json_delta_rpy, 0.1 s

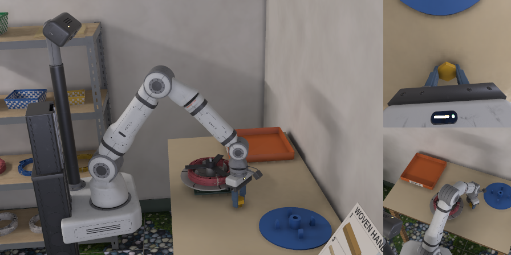R 534 -181 20, 1 0 -100, -78 -63 0, 38. Base. Camera 45 -1660 1002, 19 90 -40, 97 -23 -4

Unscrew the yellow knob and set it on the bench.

{"arm": {"position": {"x": 0.4, "y": 0.0, "z": -0.3}, "grip": 0.49}}
